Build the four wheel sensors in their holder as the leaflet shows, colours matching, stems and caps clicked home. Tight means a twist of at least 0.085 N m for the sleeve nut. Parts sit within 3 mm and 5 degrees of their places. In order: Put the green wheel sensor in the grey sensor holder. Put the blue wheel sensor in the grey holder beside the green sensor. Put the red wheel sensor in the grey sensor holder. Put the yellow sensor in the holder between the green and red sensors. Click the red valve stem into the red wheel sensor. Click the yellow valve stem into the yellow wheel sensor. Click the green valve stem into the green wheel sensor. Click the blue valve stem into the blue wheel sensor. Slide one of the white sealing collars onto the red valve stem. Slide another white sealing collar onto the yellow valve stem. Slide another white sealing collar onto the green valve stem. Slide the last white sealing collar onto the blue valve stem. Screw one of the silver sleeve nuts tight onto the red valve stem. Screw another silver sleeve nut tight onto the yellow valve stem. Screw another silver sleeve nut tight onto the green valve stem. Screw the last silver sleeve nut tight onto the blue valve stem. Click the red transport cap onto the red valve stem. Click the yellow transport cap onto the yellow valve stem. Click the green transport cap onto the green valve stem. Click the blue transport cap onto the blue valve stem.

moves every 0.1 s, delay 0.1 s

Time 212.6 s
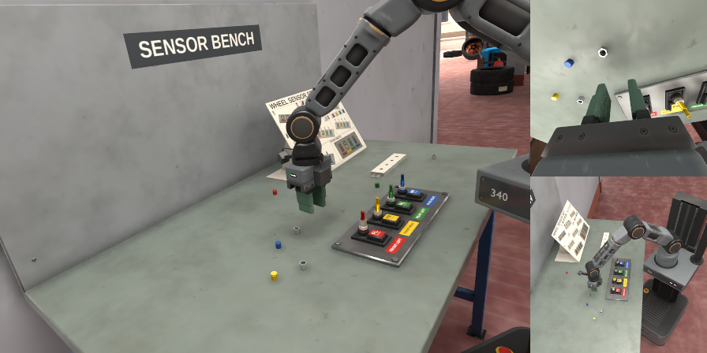C520 R516591435500600500575500566030e577484421

R482512507500467500500
R483512507500469500500
R487513505500476500500
R491513503500483500500
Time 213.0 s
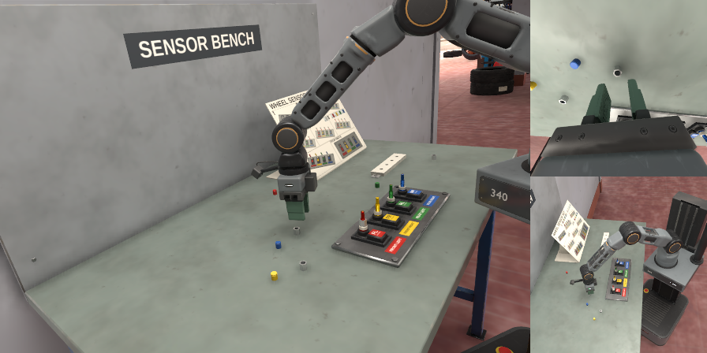C520 R508596439500600500534500594030e572493423

R495510502500490501500
R498505501
hold
hold
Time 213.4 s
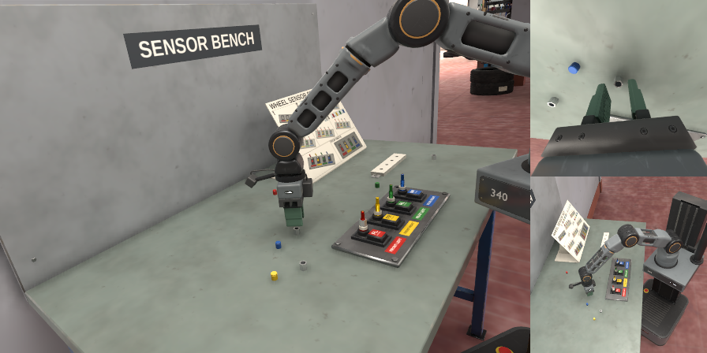C520 R505600440499600500518500598030e570497424

R500500500
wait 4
R500500500500499500500
R500500500500497500500
R500501500500492500500
R500502500500487500500
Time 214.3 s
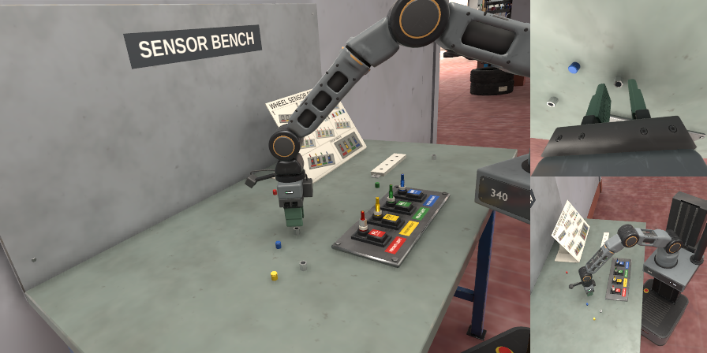C520 R505600440499600500516500599030e570497424

R500502500500484500500
R500502500500483500500
R500505500500484500500
R500509500500487500500
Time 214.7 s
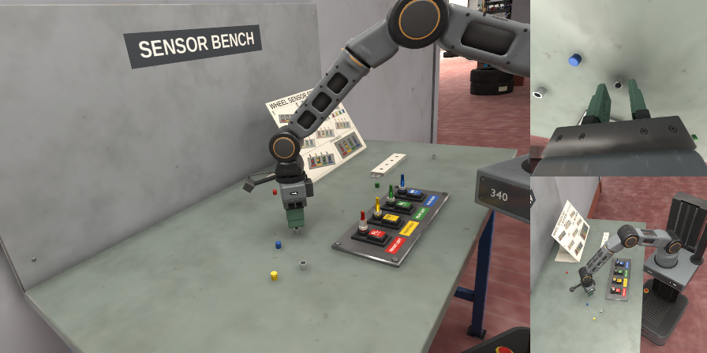C520 R505601440499600500496500600030e570498424

R501513500500492500500
R500514500
R500510500500499500500
R500506500
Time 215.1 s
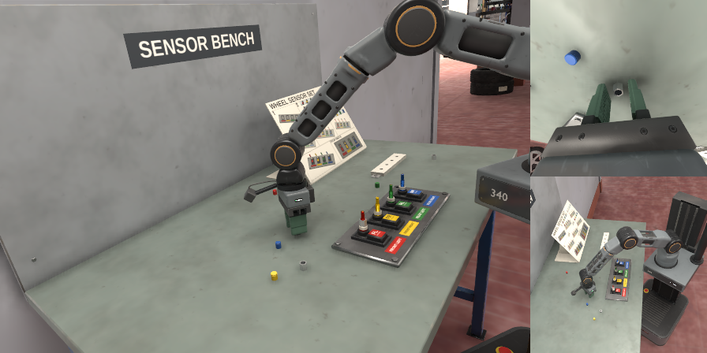C520 R505606440499600500480500598030e568501425

hold
hold
R500500500500500500470
hold
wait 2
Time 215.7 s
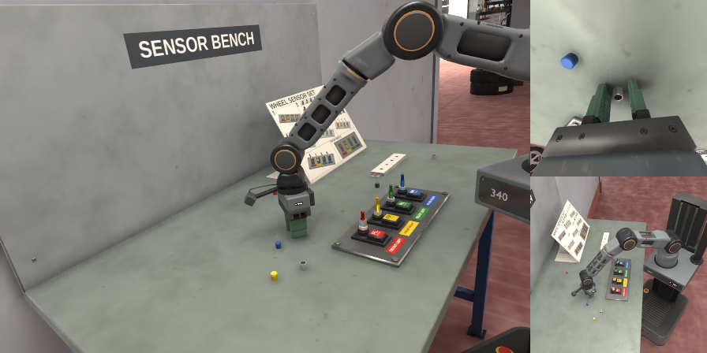C520 R505608440499600500479500598030e568502425

hold
hold
hold
hold
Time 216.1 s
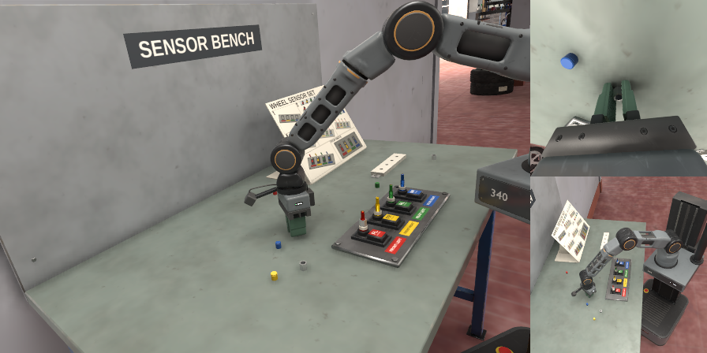C520 R505608440499600500479500598013e568502425

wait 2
R500496500
R501492500
R504482500500497500500
R509473500500492500500
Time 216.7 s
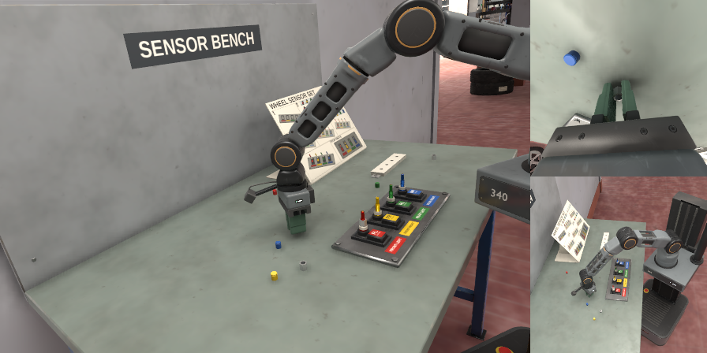C520 R506606440499600500479500598013e568501425

R519470500500483499500
R527473500500475499500
R533475500500470500500
R536477500500467500500
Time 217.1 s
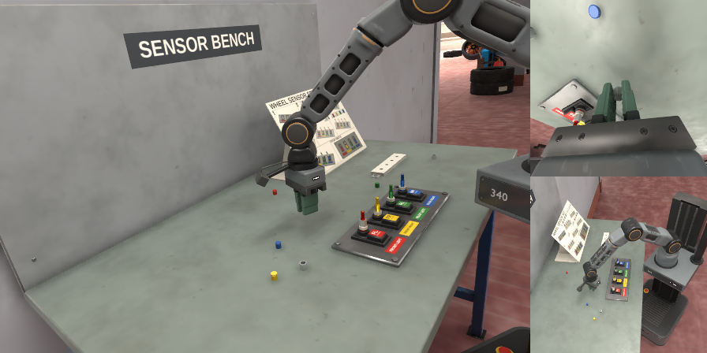C520 R513594439499600500456499590013e575488424

R537479500500466499500
R536481500500466499500
R536486501500466499500
R537491501500466499500
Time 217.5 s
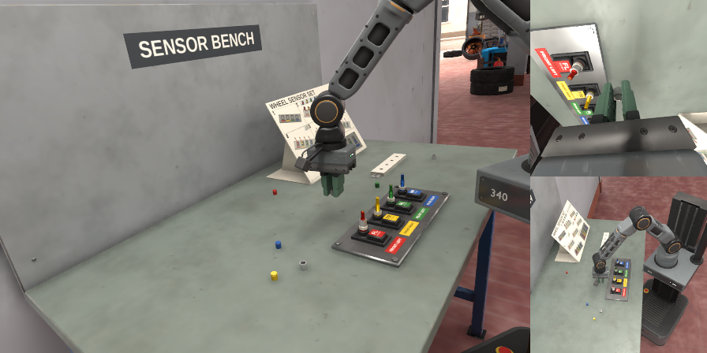C520 R531584439499600501414499551013e587474422

R536494500500466499500
R536495500500467500500
R533498500499470500500
R528502500500474499500
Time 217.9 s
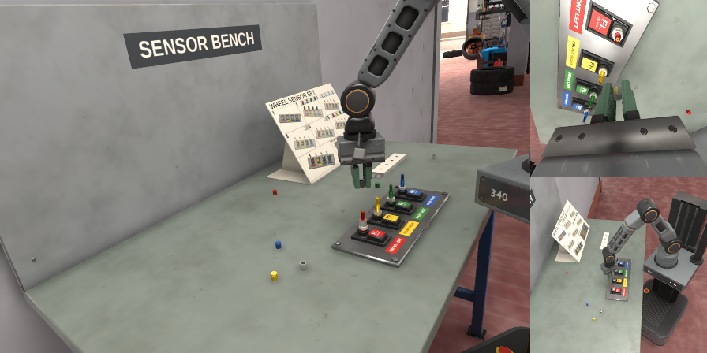C520 R547581438499600500400499502013e597466421

R518509500500482499500
R509513500500491500500
R504511500500497500500
R501506500500499500500
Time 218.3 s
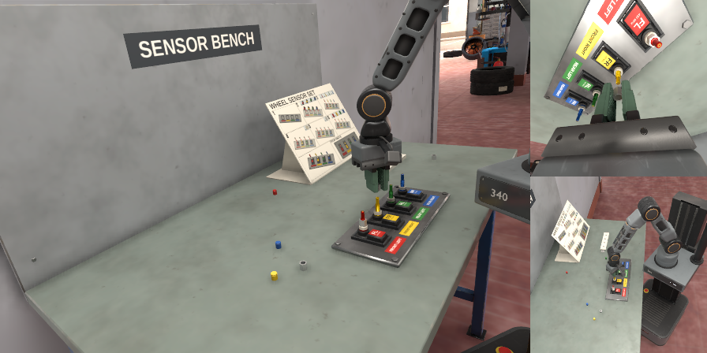C520 R554585438500600500402500479013e599465422

hold
hold
R500500500
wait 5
R500501501
R500502502
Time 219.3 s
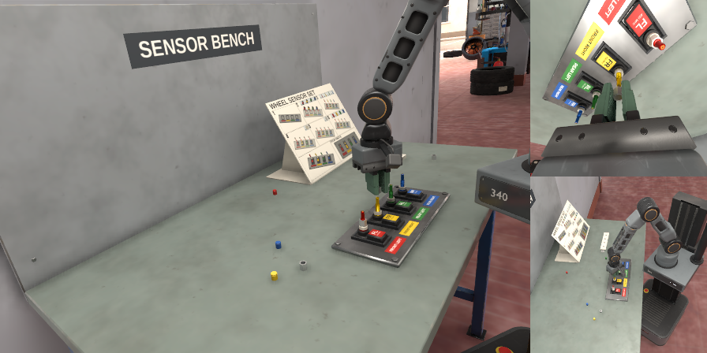C520 R554586438499600500402500479013e598466422

R500504501
R500505500
R500505500
R500505500
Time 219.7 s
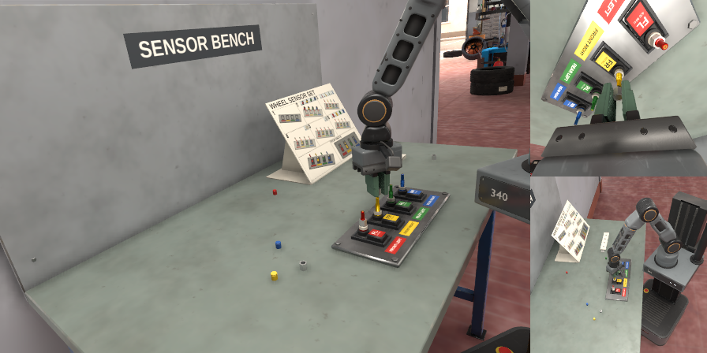C520 R554588439500600500402500479013e597467423

R500506500
R500506500
R500505500
R500505500
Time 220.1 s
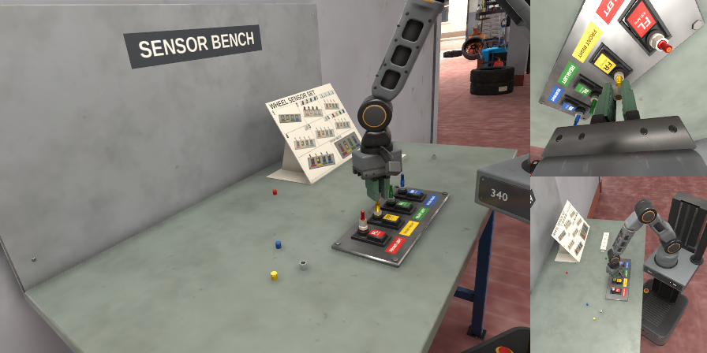C520 R554590439499600500402500479013e595468424

R500506500
R500506500
R500505500
R500505500
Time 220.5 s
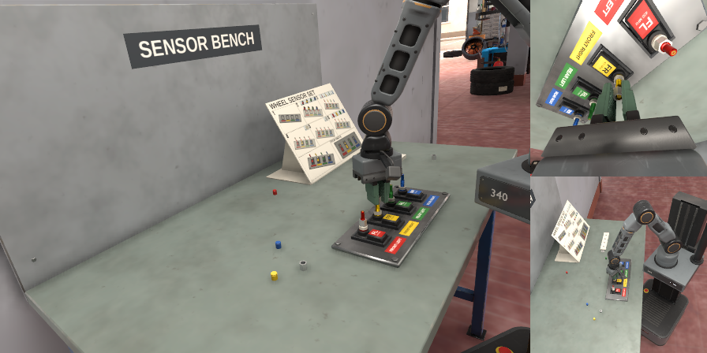C520 R554593439499600500402500479013e594470424

R500505500
R500505500
R500505500
R500505500
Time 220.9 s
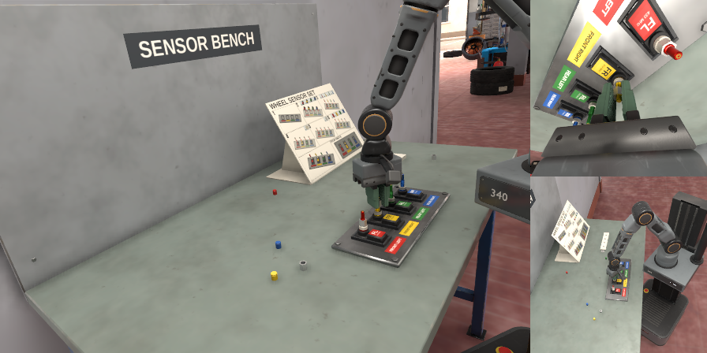C520 R554596439500600500402500479013e592471425

R500504500
R500503500
R500502500
hold
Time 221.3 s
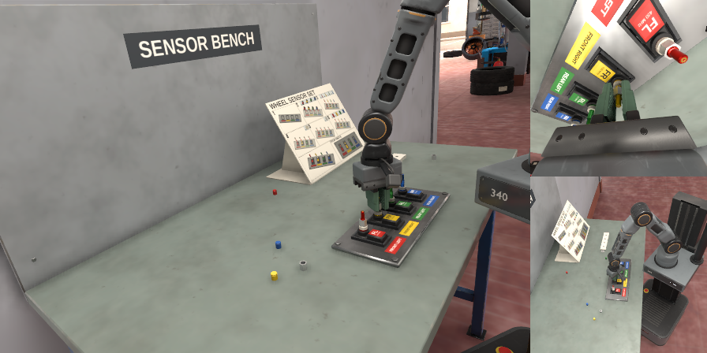C520 R554597439500600500402500479013e591472425

R500500500
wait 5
R499500500500521500500
R499500500500543500500
R500500500500550500500
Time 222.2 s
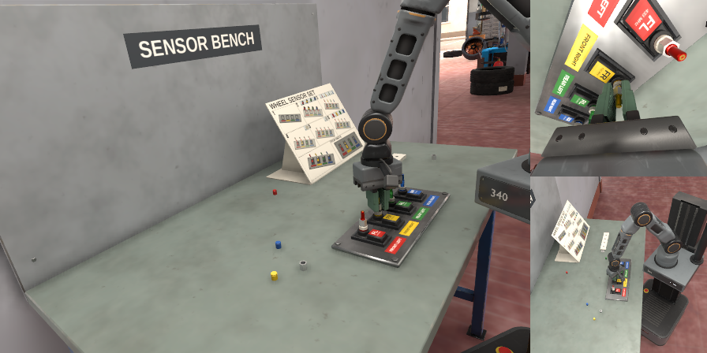C520 R554597439499600500400499492013e591472425

R500500500500550500500
R500500500500550500500
R500500500500551500500
R500500500500550500500
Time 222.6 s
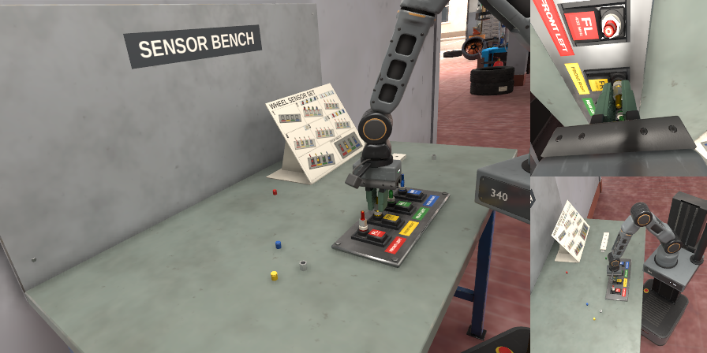C520 R554597439499600500423499564013e591472425

R500500500500550500500
R500500500500550500500
R500500500500551500500
R500500500500551500500
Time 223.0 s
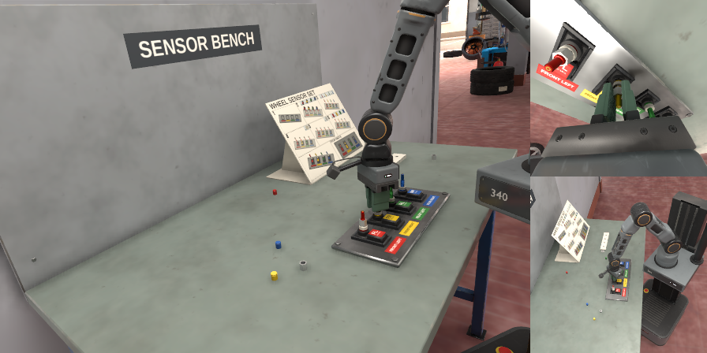C520 R554598439499600500480500598013e591472425

R500500500500550500500
R500500500500550500500
R500500500500551500500
R500500500500551500500
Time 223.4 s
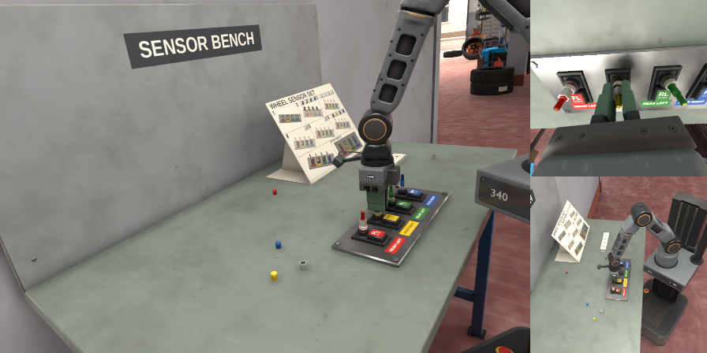C520 R554598439499600500562500578013e591472425

R500500499500550500500
R500500499500550500500
R500500500500550500500
R500500500500551500500
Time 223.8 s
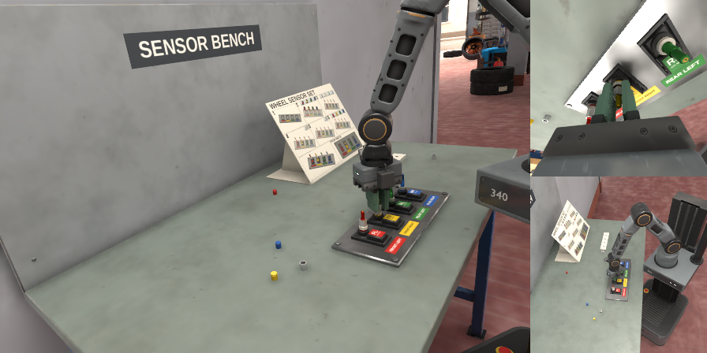C520 R554598439499600500598501522013e591472425

R499500500500551500500
R499500500500550500500
R500501500500548500500
R500501500500537500500
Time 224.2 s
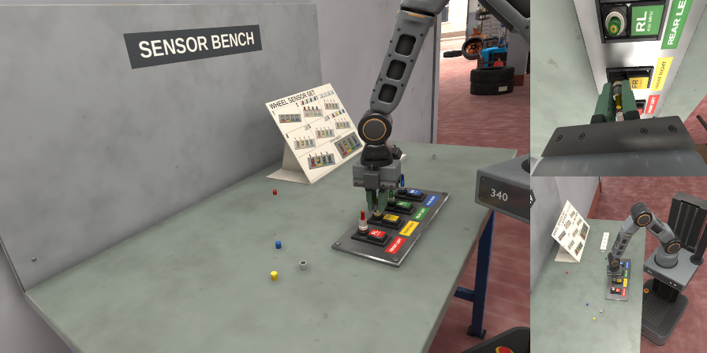C520 R554598439499600500579501439013e590472425

R500500500500523500500
R500500500501517500500
R500500500501517500500
R500500500500517500500
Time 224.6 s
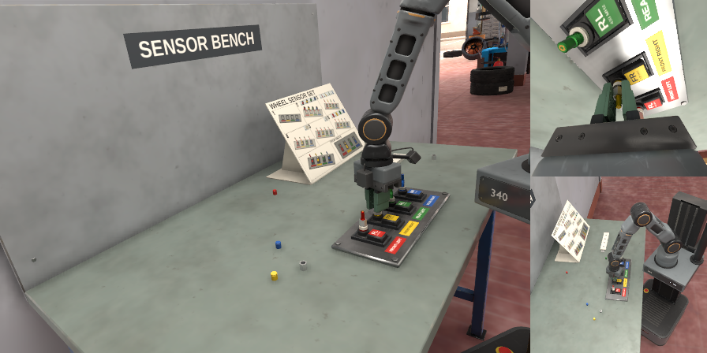C520 R554598439499600500546501411013e591472425

R500501500500519500500
R500501500500531500500
R500501500500540500510
R500501500500528500500
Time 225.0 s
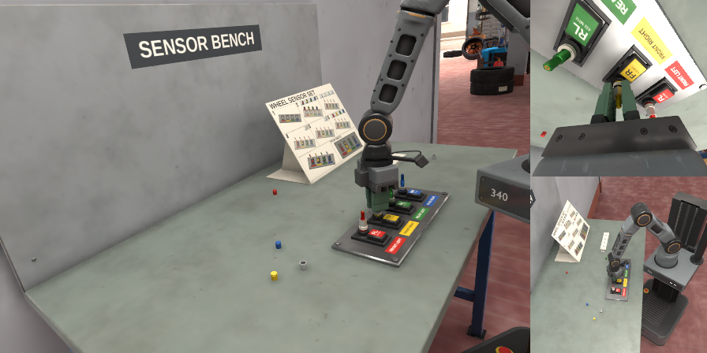C520 R554598439499600501520501402013e590472425

R500500500500510500500
hold
hold
hold
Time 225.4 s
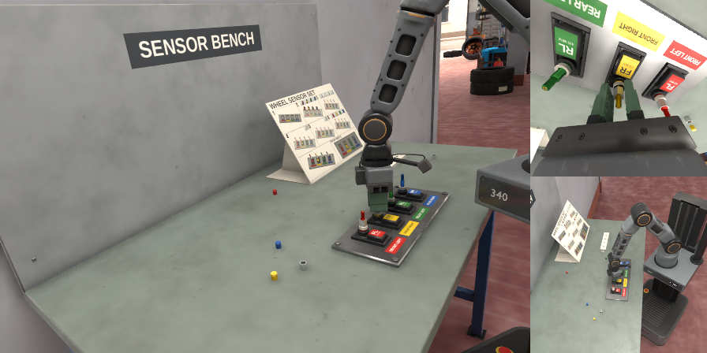C520 R554598439499600500486500401023e591472425

hold
hold
R500500500500478500500
R500500500500455500500
R500500500500448500500
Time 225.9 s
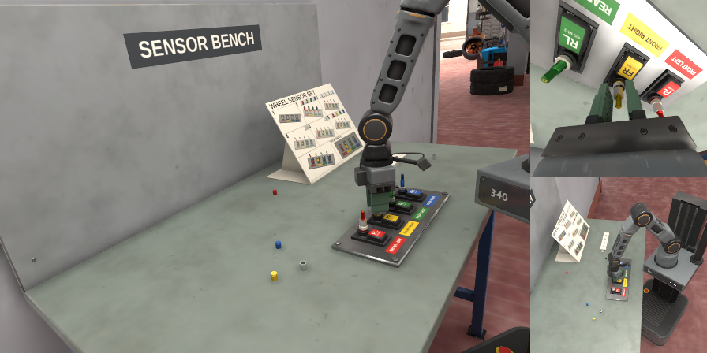C520 R554598439499600500510501401023e590472425

R500500500500448500500
R500500500500448500500
R500500500500447500500
R500500500500448500500
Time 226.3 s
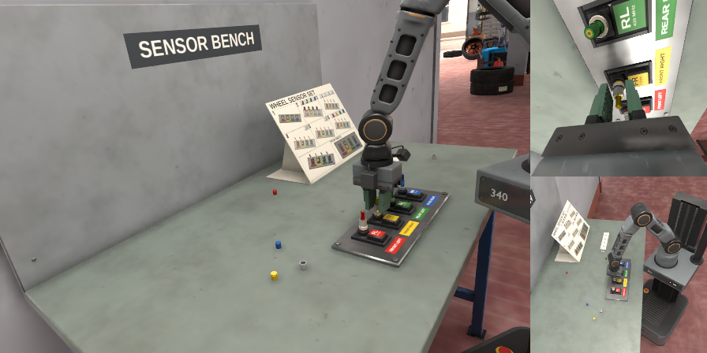C520 R554598439499600501572501431023e590472425

R500500500500448500500
R500500500500448500500
R500500500500448499500
R500500500500448499500
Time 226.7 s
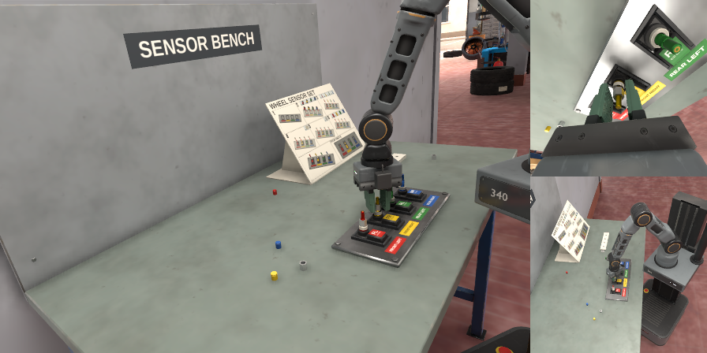C520 R554598439499600501599501514023e591472425

R500500500500447500500
R500500500500447500500
R500500500500448500500
R500500500500448500500
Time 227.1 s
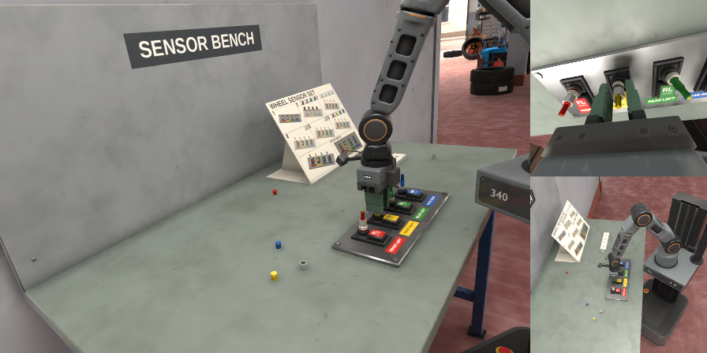C520 R554598439499600501558500582023e590472425

R500500500500448500500
R500500500500448500500
R500500500500448500500
R500500500500448499500
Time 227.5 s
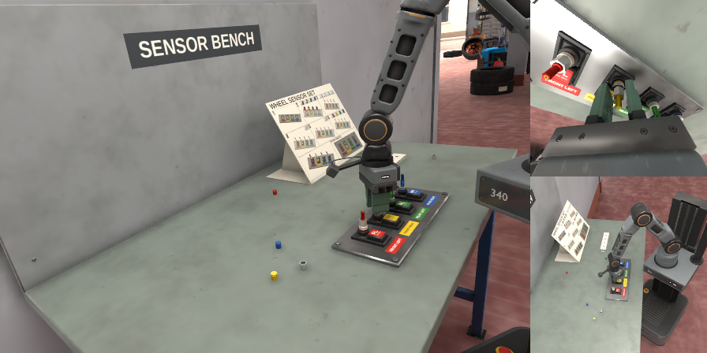C520 R554598439499600501481499598023e590472425

R500500500500448499500
R500500500500448500500
R500500500500448500500
R500500500500448500500
